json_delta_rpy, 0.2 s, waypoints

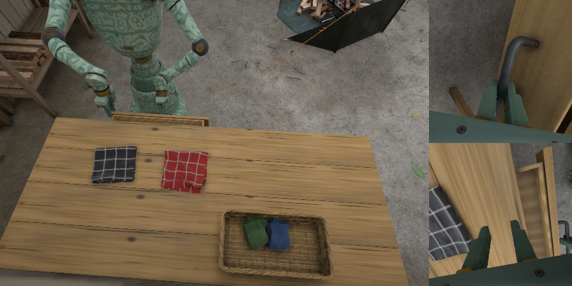R 567 -18 904, 18 0 -98, -98 4 -18, 30. L 425 177 685, 63 1 -78, 78 0 63, 12. Base. Camera 1249 524 1900, -48 -2 -88, -6 100 1

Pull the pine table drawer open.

{"right": {"position": {"x": -0.6, "y": -0.5, "z": 0.8}, "rotation": {"roll": -0.2, "pitch": -0.2, "yaw": -0.3}}, "left": {"position": {"x": -5.0, "y": -1.2, "z": -0.3}, "rotation": {"roll": 0.0, "pitch": 0.2, "yaw": 0.0}, "grip": 0.00}, "base": {"forward": 0.1, "left": -0.1, "turn_left": 0.0}}
